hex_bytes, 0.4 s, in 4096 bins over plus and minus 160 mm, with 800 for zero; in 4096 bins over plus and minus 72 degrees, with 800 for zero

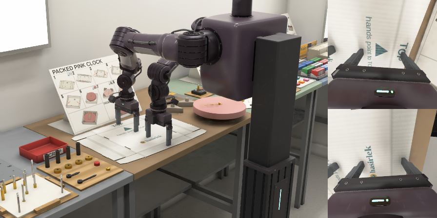R -15 787 1853, 0 100 0, 70 0 -71, 110. L -154 787 1998, 0 100 0, -70 0 71, 110. Base. Camera 802, 0 33 94, 100 -1 0

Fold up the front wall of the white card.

82089C7A68008008000007E077D7A8800800800000800800800
